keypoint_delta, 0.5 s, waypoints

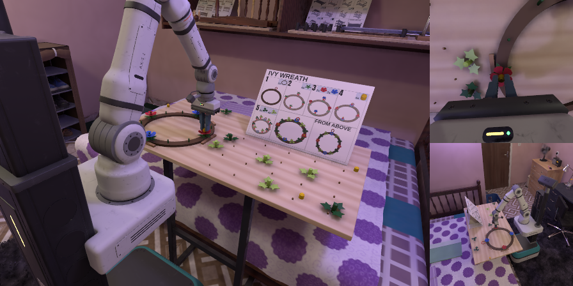R -23 435 944, 1 100 0, -84 0 54, 14. Base. Camera 506, 2 47 88, 100 -4 0

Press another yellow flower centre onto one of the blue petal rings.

R500493500512500493488500508 B500500500
